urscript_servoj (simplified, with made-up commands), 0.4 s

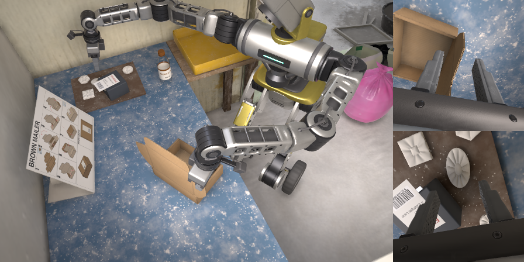R joints 112 86 -112 51 92 -81 5, 338 -721 116, 14 -9 -99, -65 -76 -2, 54. L joints 95 6 -73 47 -93 101 -40, 570 42 211, 0 -13 -99, 99 13 -1, 40. Torso joints 255. Base. Camera 887 305 975, -46 -40 -79, -60 80 -5
right: servoj([1.9560, 1.5073, -1.9586, 0.8899, 1.5978, -1.4180, 0.0844])
right: rq_move(129)
left: servoj([1.6559, 0.1094, -1.2806, 0.8283, -1.6158, 1.7603, -0.7063])
left: rq_move(162)
set_torso([0.255])
set_base([0.000, 0.000, 0.0000])

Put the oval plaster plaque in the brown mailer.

right: servoj([1.9409, 1.4934, -1.9641, 0.8628, 1.6131, -1.3976, 0.0791])
set_base([0.000, 0.000, -0.0001])
